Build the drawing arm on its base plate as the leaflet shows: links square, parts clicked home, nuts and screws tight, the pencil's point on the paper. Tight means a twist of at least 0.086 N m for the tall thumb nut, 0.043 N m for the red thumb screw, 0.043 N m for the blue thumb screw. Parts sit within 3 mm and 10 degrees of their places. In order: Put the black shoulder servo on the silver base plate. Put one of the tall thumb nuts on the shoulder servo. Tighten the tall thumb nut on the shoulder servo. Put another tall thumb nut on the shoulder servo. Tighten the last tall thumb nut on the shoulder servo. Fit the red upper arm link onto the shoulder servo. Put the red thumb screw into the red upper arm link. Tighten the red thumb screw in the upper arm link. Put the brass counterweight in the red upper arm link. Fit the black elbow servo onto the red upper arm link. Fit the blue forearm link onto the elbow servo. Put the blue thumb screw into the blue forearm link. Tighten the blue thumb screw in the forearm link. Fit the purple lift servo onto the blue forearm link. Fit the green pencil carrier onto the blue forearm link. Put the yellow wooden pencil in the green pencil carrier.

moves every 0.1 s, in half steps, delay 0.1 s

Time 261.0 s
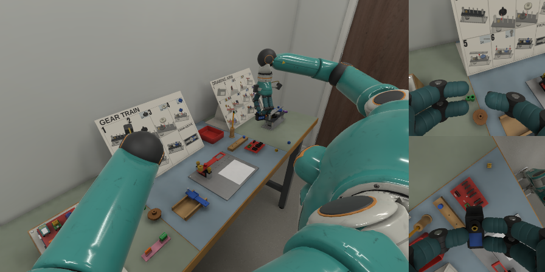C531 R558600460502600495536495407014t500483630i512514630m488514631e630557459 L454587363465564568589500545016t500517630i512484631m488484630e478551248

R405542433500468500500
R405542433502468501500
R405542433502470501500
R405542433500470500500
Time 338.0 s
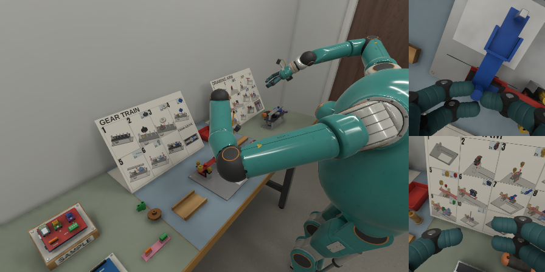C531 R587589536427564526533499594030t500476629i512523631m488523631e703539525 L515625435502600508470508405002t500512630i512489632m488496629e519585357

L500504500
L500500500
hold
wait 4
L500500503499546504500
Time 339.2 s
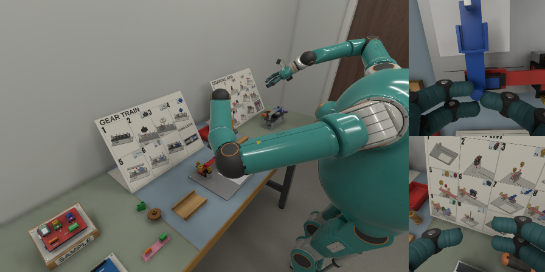C531 R587589536427564526533499594030t500476629i512523631m488523631e703539525 L515625435501600506419504442002t500512631i512489631m488496629e518582358

L504500501498610506500t500495497
L506500500498610506500
L504500498499608504500
L503500497497608503500
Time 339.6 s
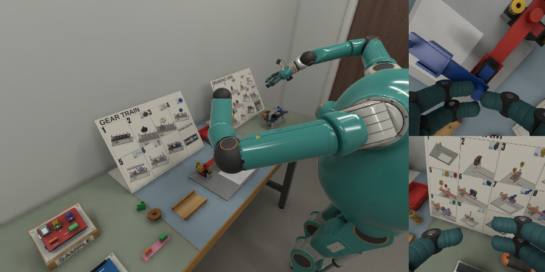C531 R587589536428564526533499594030t500476629i512523631m488523631e703539525 L516625436500600503405499530002t500512631i512489631m488496629e517579360

L504500495497610503500
L502500494499610502500
L502500494499610502500
L501500493499610502500
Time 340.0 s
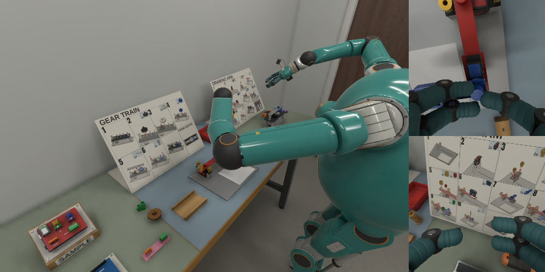C531 R587589536427564526533499594030t500476629i512523631m488523631e703539525 L517625435500600501459499591002t500512631i512489631m488496629e517576360

L501500493500608500500
L499500492500608500500
L498500493501610498500i500507496
L497500492501610498500
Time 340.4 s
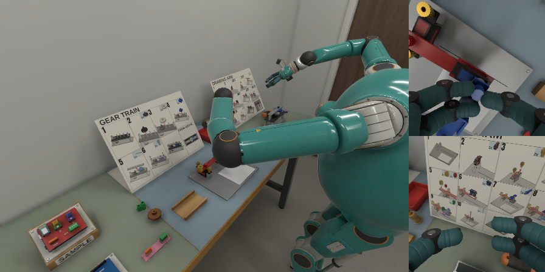C531 R587589536427564526533499594030t500476629i512523631m488523631e703539525 L517625434500600500529500596003t500513631i512490631m488496629e516574359

L497500492501608498500
L495500493500610500500
L494500495500610500500
L494500495501608498500
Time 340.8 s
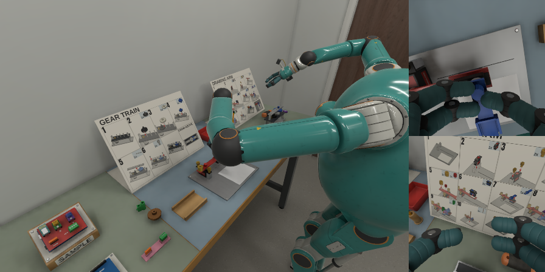C531 R587589536427564526533499594030t500476629i512523631m488523631e703539525 L516625433500600500594500533003t500513631i512489631m488496629e516572358

L494500495501608498500
L494500498501610498500
L493502499501610498500
L494502500501610498500
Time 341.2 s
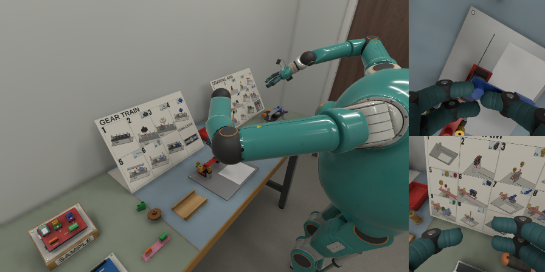C531 R587589536428564526533499594030t500476629i512523631m488523631e703539525 L515625433500600500593500462003t500512631i512489631m488496629e516571358

L494500500500608500500
L496500502500608500500
L496502502501602498500
L497502500501564498500
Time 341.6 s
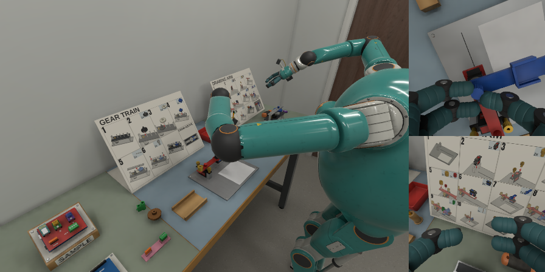C531 R587589536427564526533499594030t500476629i512523631m488523631e703539525 L514625434500600500528500404002t500512631i512488631m488496629e516570359

L498500499500522500500
hold
hold
L498502496500478500500t500498498i500504498
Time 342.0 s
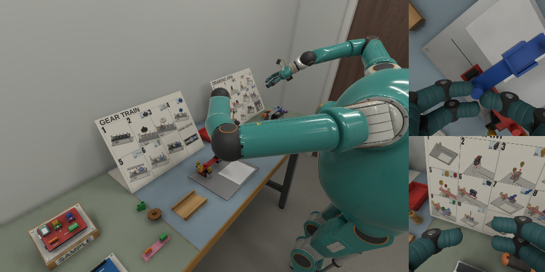C531 R587589536427564526533499594030t500476629i512523631m488523631e703539525 L514625434500600500518500402002t500512630i512488631m488496629e516569359

L500502494500452500500t500500499i500501500
L501500493499422502500t500502500i500499500m500498500
L501500493499398502500t500503500i500497500m500497500
L502502494500386500500t500504500i500496500m500495500
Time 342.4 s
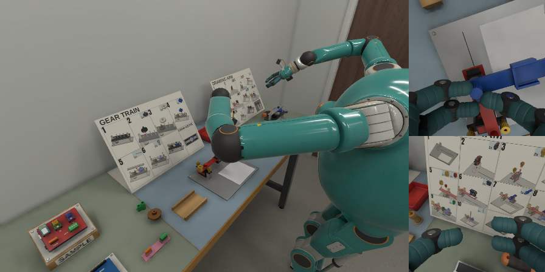C531 R587589536427564526533499594030t500476629i512523631m488523631e703539525 L515625433500600500557500418004t500513630i512487632m488496629e516570359

L505500497500384500500t500504500i500495499m500492501
L507500498500386500500i500498499m500492501
L506500500498386499500t500501499i500501499m500494501
L506500500497386500500m500496501
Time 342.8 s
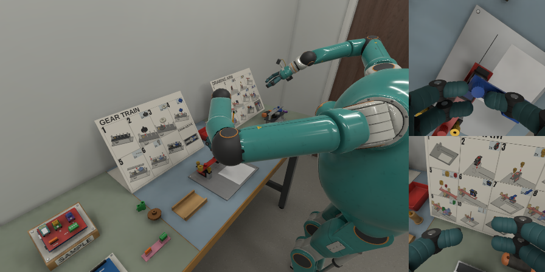C531 R587589536427564526533499594030t500476629i512523631m488523631e703539525 L516625432500600500600500491014t500517630i512483631m488488630e516571358

L506500502499386502500
L506500505499386502500
L505500504500386500500
L503500503500386500500
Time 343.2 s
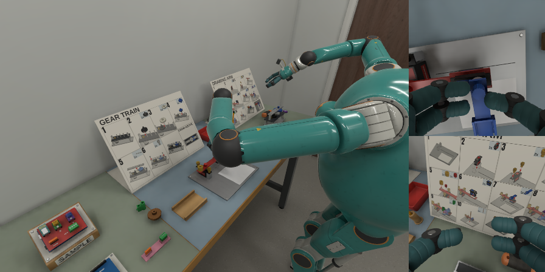C531 R587589536427564526533499594030t500476629i512523631m488523631e703539525 L517625433500600500572500570014t500516629i512485631m488485630e516573358

L502500504499386502500
L502500507499386502500
L502500507499386502500
L499500504500386500500
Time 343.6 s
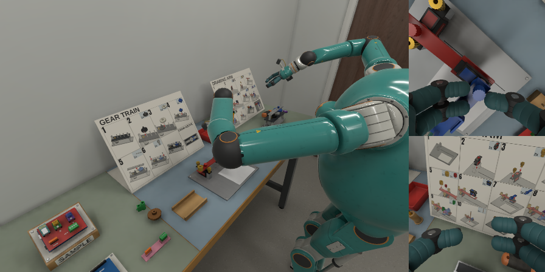C531 R587589536427564526533499594030t500476629i512523631m488523631e703539525 L517625434500600500493500600015t500517629i512485631m488485630e516575359

L496500505500386500500
L496500505497386500500
L496500505497386500500
L495500503500386500500
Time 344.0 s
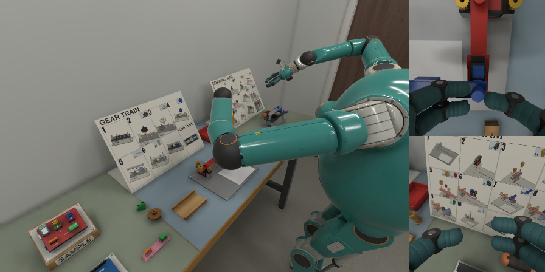C531 R587589536428564526533499594030t500476629i512523631m488523631e703539525 L517625435500600500420500559015t500517629i512485631m488485630e517577361

L494502500500386500500
L494500500499386502500
L494500500499386502500e499492502
L496500499499386502500
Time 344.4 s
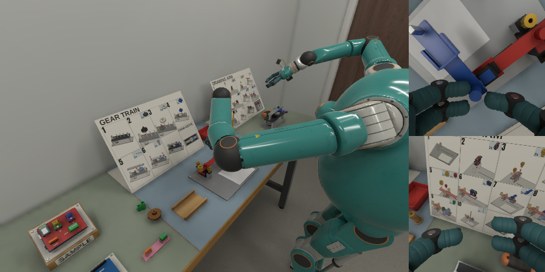C531 R587589536427564526533499594030t500476629i512523631m488523631e703539525 L515625435500600500406500467015t500517629i512485631m488485630e517579361

L494500498499386502500
L495502496500386500500
L497500495500394500500
L500500497500434500500
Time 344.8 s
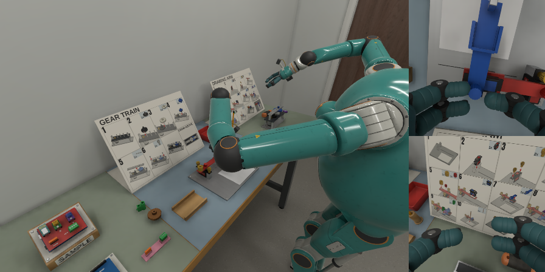C531 R587589536428564526533499594030t500476629i512523631m488523631e703539525 L514625434500600500454500411015t500517629i512485631m488485630e517580361

hold
L500500500
hold
Lt500496500i500504500m500504500
Lt500495500i500505500
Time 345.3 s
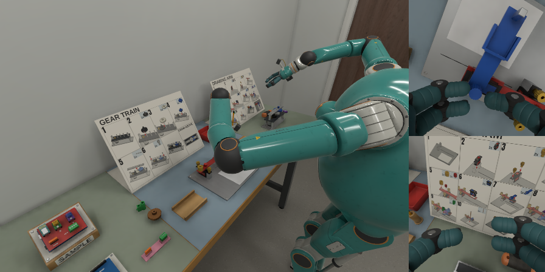C531 R587589536427564526533499594030t500476629i512523631m488523631e703539525 L514625434500600500471500404013t500516629i512485631m488486630e518580361

Lt500495500i500502500m500505500
L500500500500502500500t500496500i500499499m500505500
L498500499500504500500t500497500m500505500
Lt500502500m500505500
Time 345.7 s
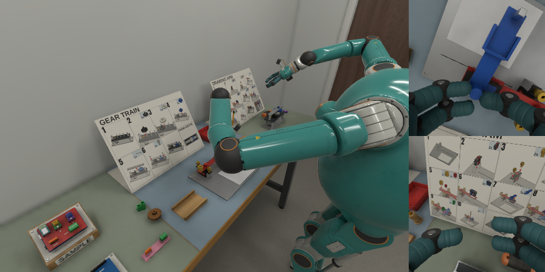C531 R587589536427564526533499594030t500476629i512523631m488523631e703539525 L514625434500600500470500405005t500511629i512485631m488492630e518580361

L500500500500510500500t500501500i500501500m500499500
L503500503500548500500t500497498i500504499m500501499
L502500504500588500500t500492496i500507497m500504497
L502500504501606498500t500490494i500509496m500507496
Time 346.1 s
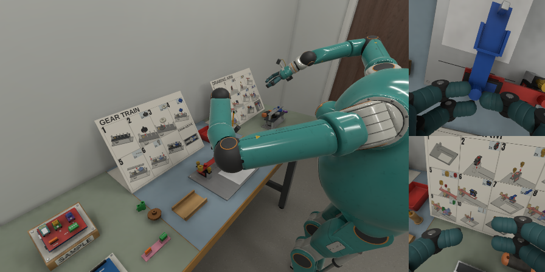C531 R587589536428564526533499594030t500476629i512523631m488523631e703539525 L514625435499600500438500421003t500510629i512486631m488494630e517579361

L505500504501610498500t500492495
L506500502500610500500t500491494i500510495m500504498
L507500501500610500500
L508500499500610500500i500511495
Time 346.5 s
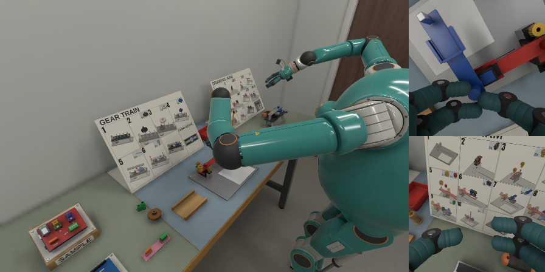C531 R587589536428564526533499594030t500476629i512523631m488523631e703539525 L515625435500600500402500482000t500509629i512486631m488499627e517577361

L508500497501610498500
L508500494501610498500
L508502494500610500500t500491494m500502499
L507502492500610500500
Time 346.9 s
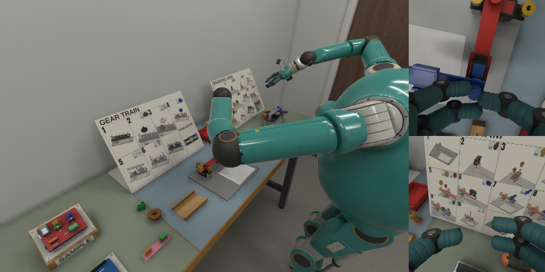C531 R587589537428564526533499594030t500476629i512523631m488523631e703539525 L516625436500600501427499569000t500510629i512486631m488499627e516575361

L505502488500610500500
L503502487500610500500
L501502487500610500500
L501502487500608500500t500490494
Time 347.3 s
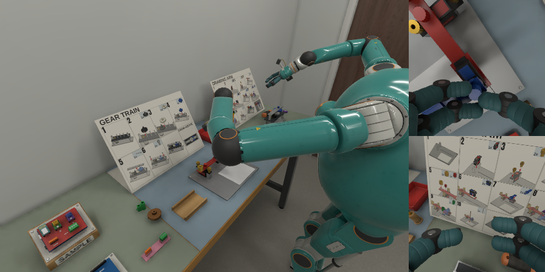C531 R587589537427564526533499594030t500476629i512523631m488523631e703539525 L517625435500600501492499600000t500510629i512487631m488500627e516573360

L498502487500608500500
L495502488498610499500
L494502489500610500500
L492502488500610500500
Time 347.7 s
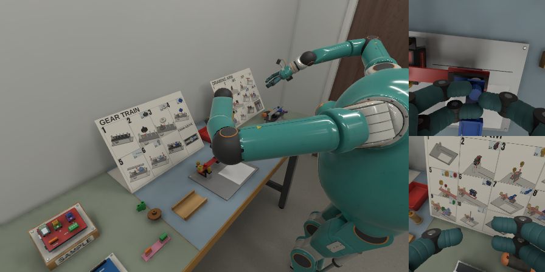C531 R587589536427564526533499594030t500476629i512523631m488523631e703539525 L517625434500600500568499573000t500510629i512487631m488500627e516572359

L491502489500610500500
L491502492500608500500
L490502494500608500500
L488502495500610500500
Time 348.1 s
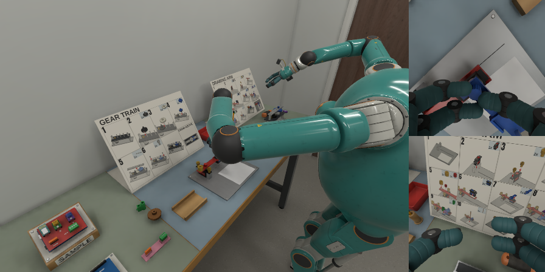C531 R587589536427564526533499594030t500476629i512523631m488523631e703539525 L516625433500600500600500499000t500510629i512487631m488500627e516570358

L489502498500610500500
L490502499500608500500
L492502501500608500500
L492502503500608500500
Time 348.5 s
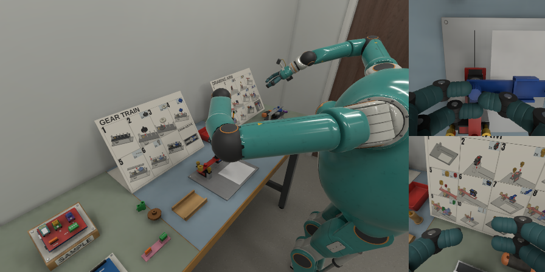C531 R587589536427564526533499594030t500476629i512523631m488523631e703539525 L515625433500600500566500425000t500510629i512486631m488500627e516569358

L492502503500602500500
L495502503500564500500
L496502502500522500500
hold
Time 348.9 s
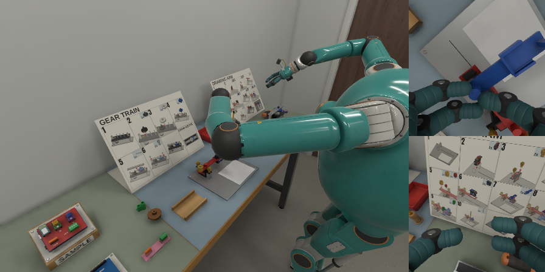C531 R587589536427564526533499594030t500476629i512523631m488523631e703539525 L515625434500600500512500401000t500510629i512486631m488500627e515568359

hold
L496500499500478500500t500493496i500508496m500501500
L497500497500452500500t500498499i500503499
L498500496499420502500t500501500i500499500m500499500
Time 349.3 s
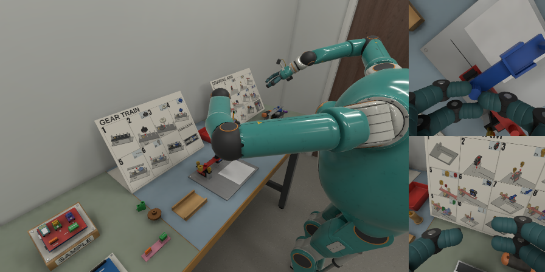C531 R587589536427564526533499594030t500476629i512523631m488523631e703539525 L515625433500600500528500404000t500510629i512486631m488500627e515569359

L500500494499396502500t500502500i500498500m500498500
L501502496499386502500t500504500i500496500m500496500
L503500497498384499500t500505500i500495500m500495500
L507500498500384500500i500497500m500490502
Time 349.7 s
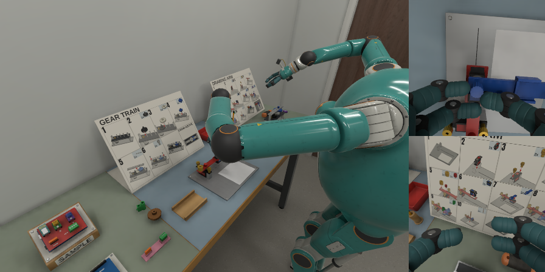C531 R587589536427564526533499594030t500476629i512523631m488523631e703539525 L515625432500600500589500455007t500514630i512483631m488496627e516570358

L507500498499384502500i500501500m500490503
L506500500499384502500i500503500m500492503
L506500502500386500500m500495502
L506502502500386500500i500502499
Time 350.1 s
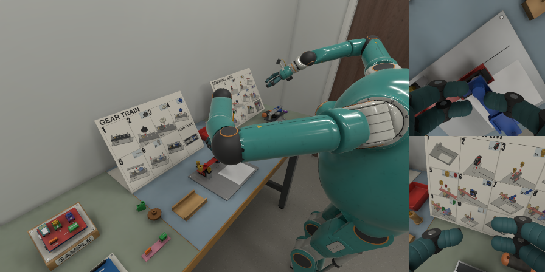C531 R587589536427564526533499594030t500476629i512523631m488523631e703539525 L516625432500600500595500530013t500516630i512484631m488487630e516571358

L505500504497384500500
L503500505497384500500
L503500505500386500500
L502500504500386500500
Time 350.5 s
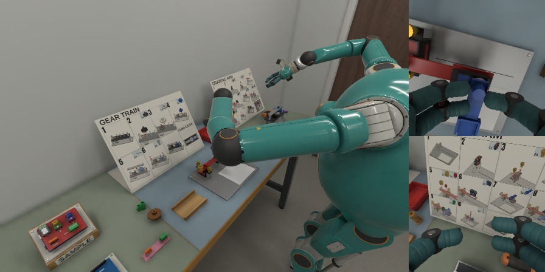C531 R587589536428564526533499594030t500476629i512523631m488523631e703539525 L517625433500600500528500596014t500516630i512485630m488486630e516573359

L500500506499384502500
L498500506499384502500e499502507
L498500506499386502500
L496500505499384502500
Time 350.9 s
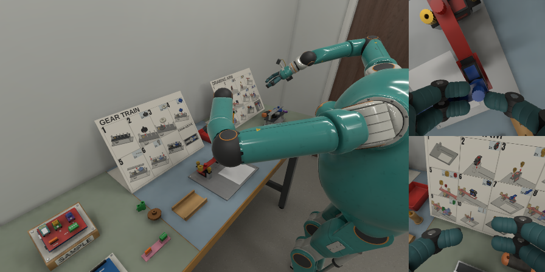C531 R587589536428564526533499594030t500476629i512523631m488523631e703539526 L517625435500600500445500583014t500516630i512485630m488486631e516574360

L496500505500384500500
L496502502500384500500
L494500500499386502500
L494500500499386502500
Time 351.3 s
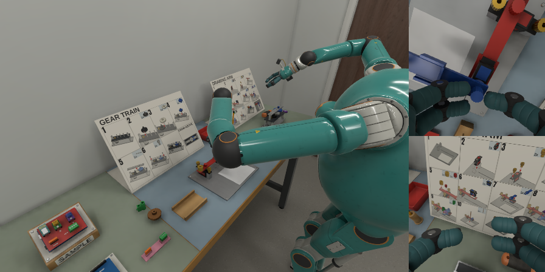C531 R587589536427564526533499594030t500476629i512523631m488523631e703539525 L516625435499600500401499511014t500516630i512485630m488486631e516576361

L494500500500384500500
L496500499500384500500
L495500496500386500500
L495500496498386499500
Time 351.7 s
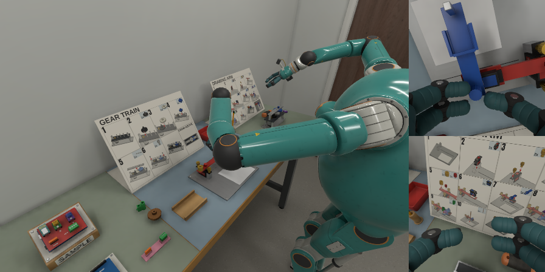C531 R587589536427564526533499594030t500476629i512523631m488523631e703539525 L515625435500600500428500431014t500516630i512485630m488486631e517579361

L495500496498392499500
L498502496499432502500
hold
hold
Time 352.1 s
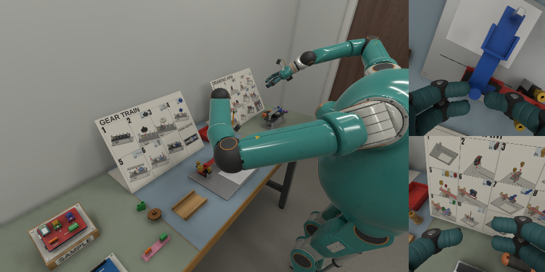C531 R587589536428564526533499594030t500476629i512523631m488523631e703539525 L514625434500600500471500404014t500516630i512485630m488486631e517580361

L500500500500500500500
hold
Lt500495500m500504500
Lm500505500
L499500502500502500500t500495500m500505500
Lt500496500m500505500
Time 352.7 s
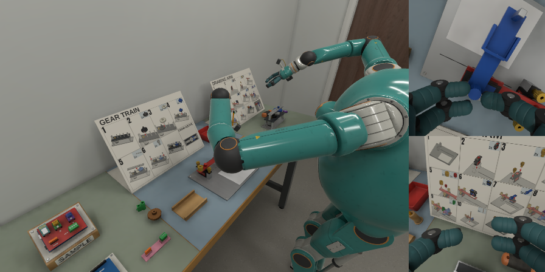C531 R587589536427564526533499594030t500476629i512523631m488523631e703539525 L514625434500600500471500404008t500512630i512485630m488489631e517580361

L500500500500502500500t500496500m500505500
L500500500500504500500t500501500m500505500
L502500501500510500500t500500498i500502499m500501499
L503500503501548498500t500497497i500505498m500502498
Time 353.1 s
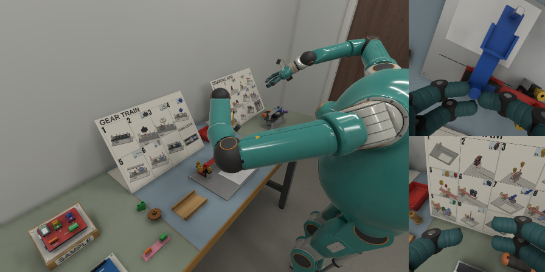C531 R587589536427564526533499594030t500476629i512523631m488523631e703539525 L514625434499600500467499406004t500511630i512485630m488494631e517580361

L503500503501588498500t500493495i500507497m500503497
L503500503500606500500t500492495i500507497m500504497
L505500504500610500500t500492494m500504497
L506500502500610500500t500491494i500509496m500504498
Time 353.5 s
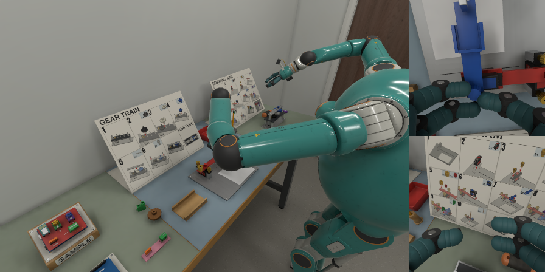C531 R587589536428564526533499594030t500476629i512523631m488523631e703539525 L515625435500600500412500452001t500510629i512486630m488498627e517578361

L507500501501610498500
L508500499501610498500
L508500497500610500500
L508500494500610500500t500490494
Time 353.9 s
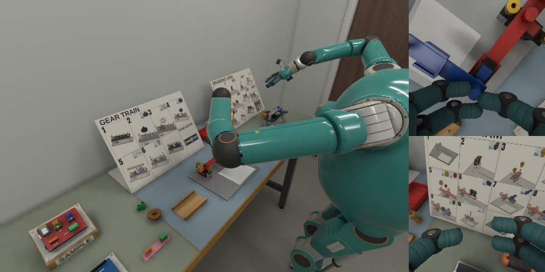C531 R587589536428564526533499594030t500476629i512523631m488523631e703539525 L516625436500600501403500523000t500510629i512486630m488499627e516576361

L508500494500610500500
L505500491500610500500i500509496
L505500488500610500500
L503502487500610500500
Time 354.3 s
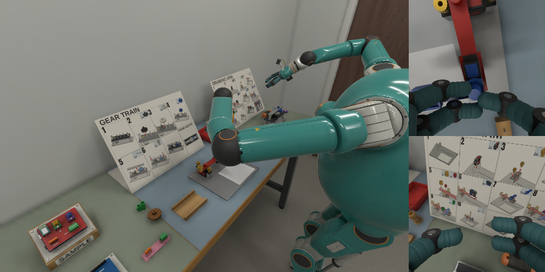C531 R587589537428564526533499594030t500476629i512523631m488523631e703539525 L517625435500600501461499592000t500510629i512486631m488499627e516574360

L501502487498610499500
L499502486498610499500
L498502487501608498500
L495502488501608498500
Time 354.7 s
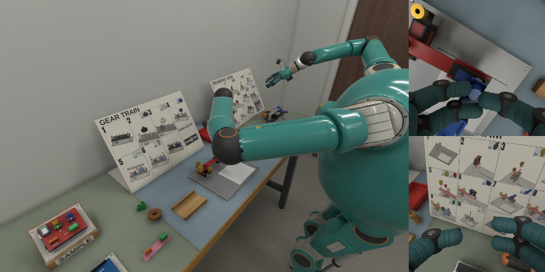C531 R587589537427564526533499594030t500476629i512523631m488523631e703539525 L517625434500600501542499591000t500510629i512486631m488499627e516572359

L495502488500610500500
L492502488500610500500
L491502489500610500500
L489502491500608500500
